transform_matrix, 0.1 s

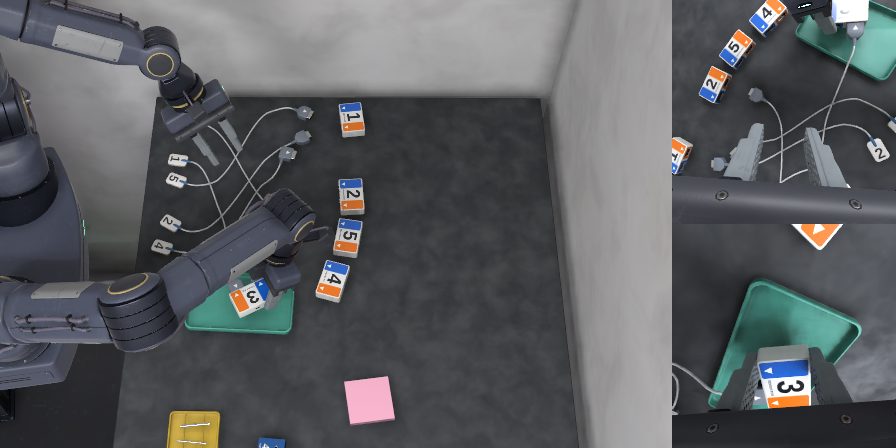R 504 -148 45, -24 -8 -97, 32 -95 -1, 44. L 466 57 192, 36 -30 -88, -92 -29 -28, 37. Camera 529 -966 1662, 6 50 -86, 99 -14 -1
right matrix: 0.915 0.321 -0.243 0.504 0.312 -0.947 -0.076 -0.148 -0.254 -0.006 -0.967 0.045; gripper: 0.044
left matrix: 0.177 -0.916 0.360 0.466 -0.909 -0.292 -0.297 0.057 0.377 -0.275 -0.884 0.192; gripper: 0.037

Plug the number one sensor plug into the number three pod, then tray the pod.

right matrix: 0.916 0.321 -0.243 0.504 0.312 -0.947 -0.075 -0.148 -0.254 -0.007 -0.967 0.030; gripper: 0.035
